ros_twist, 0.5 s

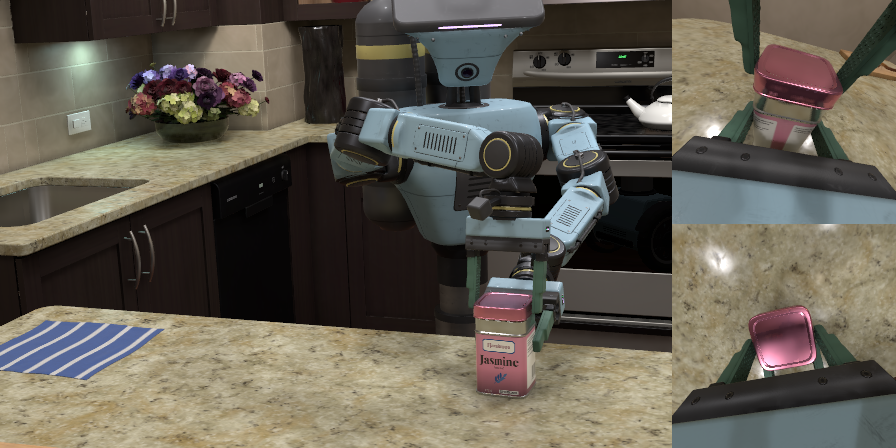R 628 -293 129, 15 -16 -98, -74 -67 0, 81. L 619 -281 68, 64 -70 -32, -74 -68 0, 73. Camera 1868 -1074 585, -90 38 -22, 40 92 -5

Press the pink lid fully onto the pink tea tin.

right_twist: {linear: {x: 0.001, y: 0.000, z: -0.019}, angular: {x: 0.00, y: 0.00, z: 0.00}}
right_gripper: {position: 0.071}
left_twist: {linear: {x: 0.000, y: 0.000, z: 0.000}, angular: {x: 0.00, y: 0.00, z: 0.00}}
left_gripper: {position: 0.063}
